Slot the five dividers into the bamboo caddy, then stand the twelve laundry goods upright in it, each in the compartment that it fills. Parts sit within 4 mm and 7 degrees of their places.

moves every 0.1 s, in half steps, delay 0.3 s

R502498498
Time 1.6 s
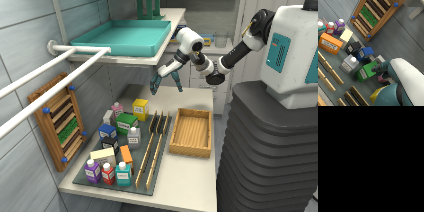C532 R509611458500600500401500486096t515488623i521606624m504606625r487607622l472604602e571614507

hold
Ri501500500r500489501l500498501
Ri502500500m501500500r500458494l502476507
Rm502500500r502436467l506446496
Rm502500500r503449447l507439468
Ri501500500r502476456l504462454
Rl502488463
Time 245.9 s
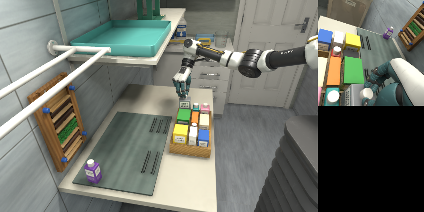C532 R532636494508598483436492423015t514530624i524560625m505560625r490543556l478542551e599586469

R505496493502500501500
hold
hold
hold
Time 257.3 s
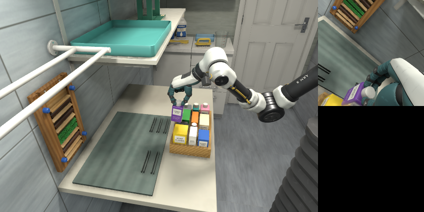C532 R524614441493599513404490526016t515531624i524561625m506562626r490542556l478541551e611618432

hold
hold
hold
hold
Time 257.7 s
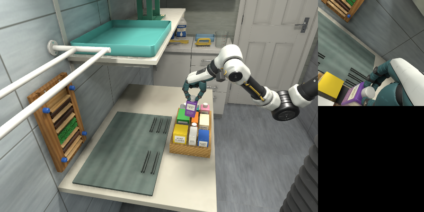C532 R534614448494599513405490531016t515531624i524561625m506562626r490542556l478541551e621618434

hold
hold
hold
hold
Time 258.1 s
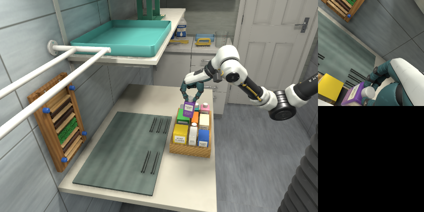C532 R534614448495599514405491531016t515531624i524561625m506562626r490542556l478541551e622618435

hold
R518502495500496500500
R538506494501494501500
R562514492501490501500
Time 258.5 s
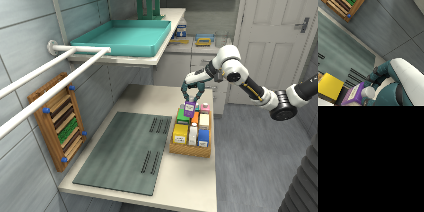C532 R534614448495599514405491531016t515531624i524561625m506562626r490542556l478541551e622618435

R575518490501488501500
R575528490500488500500
R563536490500490500500
R539538493500494500500
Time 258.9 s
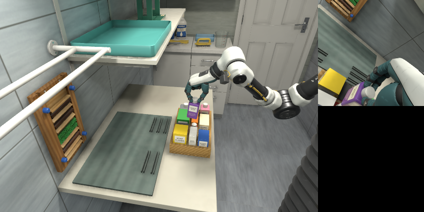C532 R539616447494599514404490527016t515531624i524561625m506562626r490542556l478541551e629619440

R520534493
R504518496
hold
R497498497
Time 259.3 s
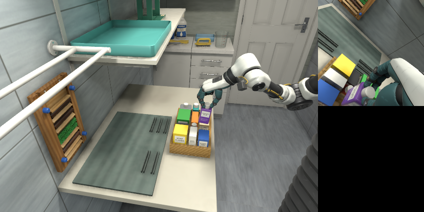C532 R552623446492599514403490521016t515531624i524561625m506562626r490542556l478541551e646617450

hold
hold
R501514496504496501500
R501534493506494503500
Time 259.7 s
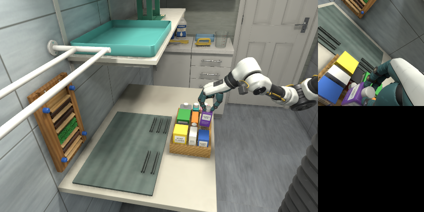C532 R552626446492599514403490521016t515531624i524561625m506562626r490542556l478541551e649618450

R503548494
R501546496
R500534497
R500522497
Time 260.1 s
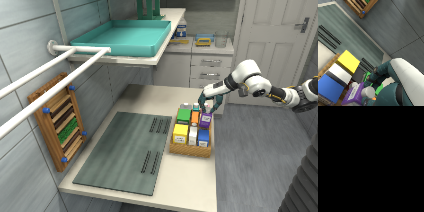C532 R552629446492598515402489519016t515531624i524561625m506562626r490542556l478541551e650619447

R499510499
R500506497
R501502496
R504502493
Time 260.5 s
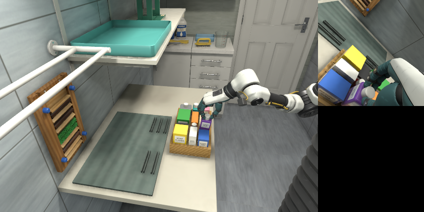C532 R552636445491598516402488518016t515531624i524561625m506562626r490542556l478541551e654622444

R504500493
R503500494497500497500
R499502501491500495500
R493506510485500492500
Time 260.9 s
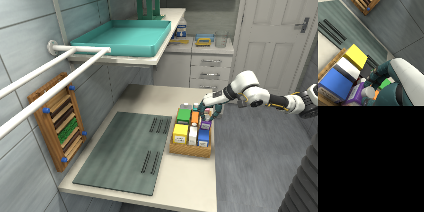C532 R552638445491598516402488518016t515531624i524561625m506562626r490542556l478541551e654622443

R493504510
hold
R500496497499500499500
hold
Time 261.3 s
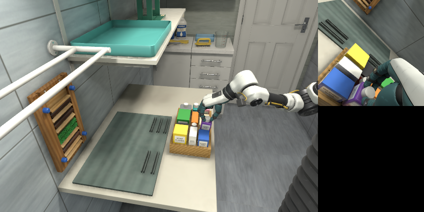C532 R552639445494599511402492518016t515531624i524561625m506562626r490542556l478541551e654620447

hold
hold
hold
hold
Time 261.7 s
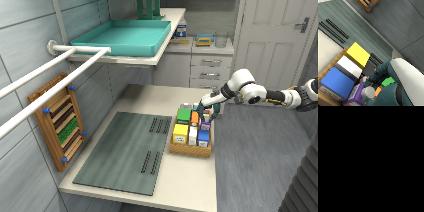C532 R552639446495600508402494519016t515531624i524561625m506562626r490542556l478541551e653618449

R497500497t500516495m500491496r500501499
hold
hold
hold
R497506506494502497500
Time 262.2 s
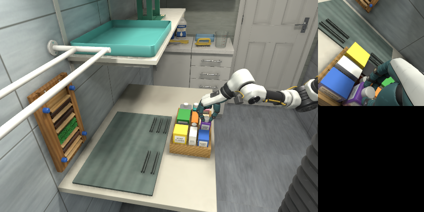C532 R552640446495600508402494518016t515531624i524561625m506562625r490543556l478541551e653618449

R493516513488502495500
R493528513490502493500
R496534504
R499530499499500499500
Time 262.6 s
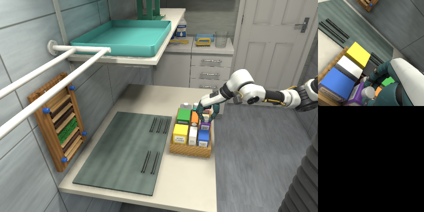C532 R551641447496600506402495519016t515531624i524561625m506562625r490543556l478541551e653618449

R500522497t500512497i498494498m500493497
R500512497t500504499i499498499m500498499
R500508497t500499500i500501500m500501500
Rt500497500i501503500m500503500
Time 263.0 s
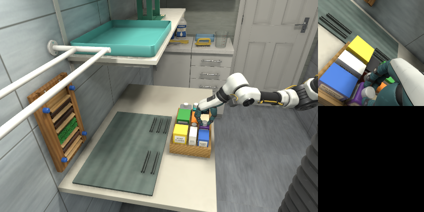C532 R551647448499600503402498520016t515531624i524561625m506562625r490543556l478541551e653618450

Rt500496500i501505500m500505500
Rt501495500i500507500m500507500r500498504l500500503
Rt501498500i499505500m500505500r500499503l500499503
Rm500502500r500498507l501498506
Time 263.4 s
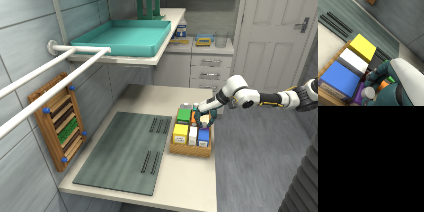C532 R551649448499600502402498520021t514528624i524563625m506564626r490543556l478541551e653618449

R501486499r500499504l500499504
R501466499l500500503
R499446501t500488500i500512500m500511500r500500502l500500502
R495434509t500476500i500524500m500523500r500500502
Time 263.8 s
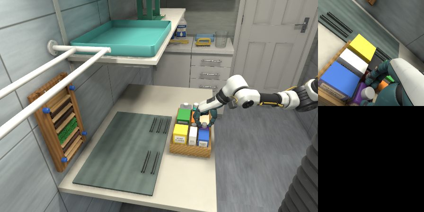C532 R551649448499600503402498520029t515525624i524569625m506570626r490541561l478540555e653618449

R487442529501500499500t500468500i500533500m500529501r500500502l501500502
R478462553503500497500t500475499i500525499m500527499r500500502
R468482582503498497500t500484498i500513498m500516499r500500502l501500501
R464494605506498497500l500499501
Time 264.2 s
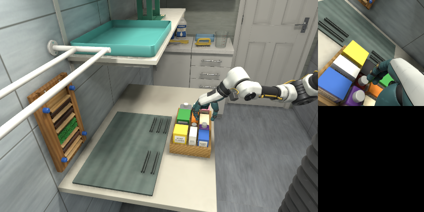C532 R550639450498600503402498520061t515509625i524586626m507585626r490540564l478540558e652614455

R464492622
R469486626506498500500
R473478630503496500500i500503499
R477474631500498500500
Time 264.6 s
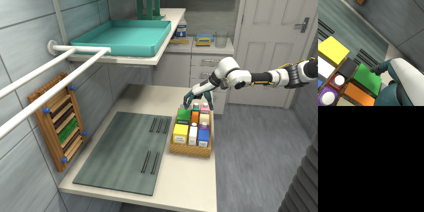C532 R544636467501600505402500519096t515488623i524603625m507606625r490540566l479539560e648602468

R482470632496500499500
R485466632493504499500
R489464625494504500500
R492464615494504503500
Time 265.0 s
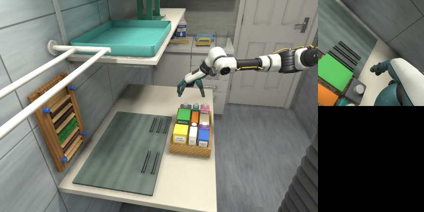C532 R539633492501600506401500517096t515488623i524605625m507606625r490540566l478539560e644588477

R497470592
R499478567497500503500
R500488538
hold
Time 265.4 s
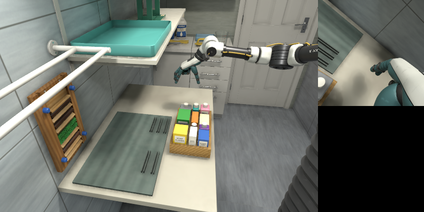C532 R537627516501600501402501519096t515488623i524605624m507606625r490540566l478539560e634583477

R501496501
hold
R503496497501502501500
hold
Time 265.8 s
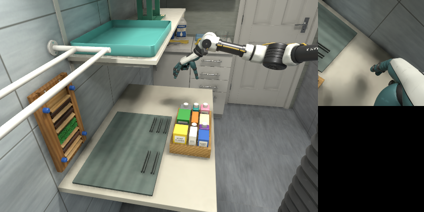C532 R537625524500600500402500519096t515488623i524605624m507606625r490540566l478539560e627582476

hold
hold
hold
hold
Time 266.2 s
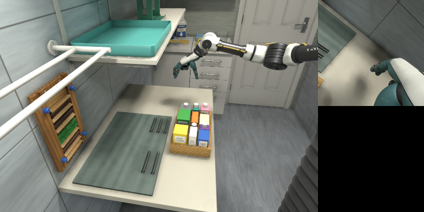C532 R536625524500600500402500520096t515488623i524605624m507606625r490540566l478539560e628582476

hold
hold
hold
hold
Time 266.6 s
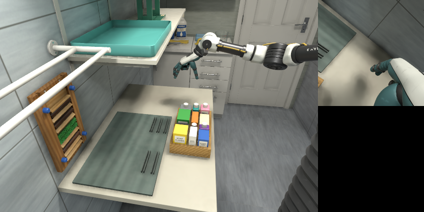C532 R536625524500600500402500520096t515488623i524605624m507606625r490540566l478539560e628582476

hold
hold
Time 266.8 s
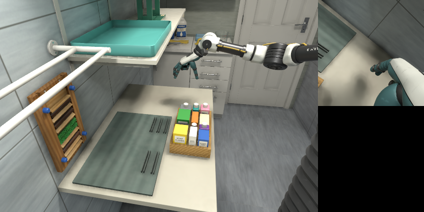C532 R537625524500600500402500520096t515488623i524605624m507606625r490540566l478539560e628582476

hold
hold
hold
hold
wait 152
done
